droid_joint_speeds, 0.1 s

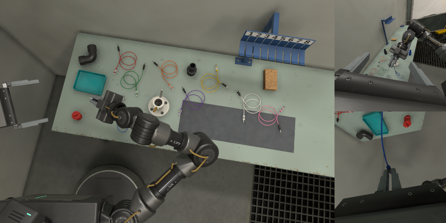R joints 105 51 -62 123 -60 9 103, 504 -132 318, 44 75 -50, -90 37 -23, 8. L joints 118 25 -49 104 -67 11 -79, 445 -19 504, 30 -88 -36, -92 -17 -37, 110. Torso joints 620. Base. Camera 242 -413 1251, 23 0 -97, 1 -100 0

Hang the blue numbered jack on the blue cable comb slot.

[0.23, 0.11, 0.29, 0.00, 0.01, -0.15, 0.32, 1.00, -0.01, 0.00, 0.00, -0.01, 0.00, 0.00, -0.01, 0.00, -0.001, 0.000, 0.000, 0.00]
